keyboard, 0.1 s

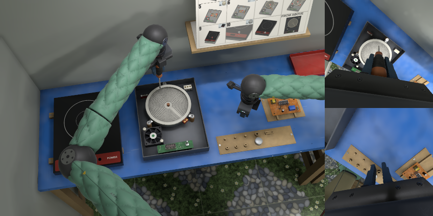R 276 1297 647, 0 100 0, 44 0 90, 17. L -72 1173 785, -1 100 1, 86 0 52, 29. Base. Camera 1415, -4 89 46, 100 5 0

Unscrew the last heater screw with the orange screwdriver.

L> a6 s18 e4 x29
